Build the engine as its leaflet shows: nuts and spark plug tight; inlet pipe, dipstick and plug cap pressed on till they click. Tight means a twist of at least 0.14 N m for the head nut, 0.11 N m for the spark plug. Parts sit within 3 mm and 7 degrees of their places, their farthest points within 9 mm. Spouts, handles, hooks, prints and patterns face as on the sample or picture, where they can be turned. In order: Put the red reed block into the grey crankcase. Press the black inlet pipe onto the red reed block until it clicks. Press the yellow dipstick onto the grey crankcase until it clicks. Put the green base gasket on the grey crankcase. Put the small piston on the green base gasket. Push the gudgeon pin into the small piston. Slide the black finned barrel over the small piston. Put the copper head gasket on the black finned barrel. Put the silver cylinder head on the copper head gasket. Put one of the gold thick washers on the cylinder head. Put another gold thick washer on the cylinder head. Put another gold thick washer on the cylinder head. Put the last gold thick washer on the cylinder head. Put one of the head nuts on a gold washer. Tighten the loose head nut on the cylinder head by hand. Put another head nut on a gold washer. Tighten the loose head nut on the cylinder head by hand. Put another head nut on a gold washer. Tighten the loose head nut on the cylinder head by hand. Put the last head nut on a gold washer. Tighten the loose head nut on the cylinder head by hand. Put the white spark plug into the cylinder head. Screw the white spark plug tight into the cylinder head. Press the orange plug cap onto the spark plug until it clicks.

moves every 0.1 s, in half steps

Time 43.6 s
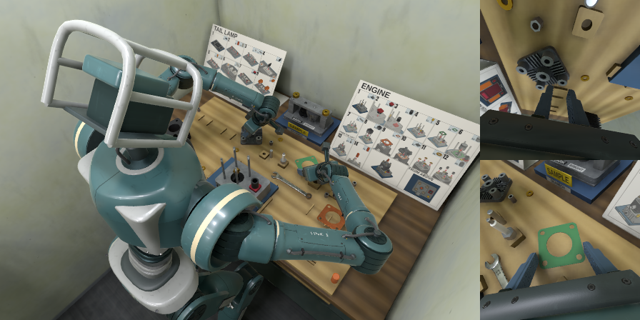C550 R552730427481571568597500526081e563667318 L494718461463587533435501424025e447639455

hold
R500502500
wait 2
R500478500
R499452498500496500500
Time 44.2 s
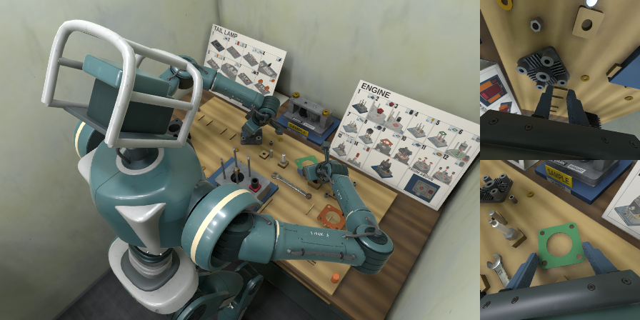C550 R552727427481571568596500526081e563666318 L494718461462587533435501424025e447639455

R492416499500490500500
R478398494498482501500
R457390489500478500500
R439398480500476500500
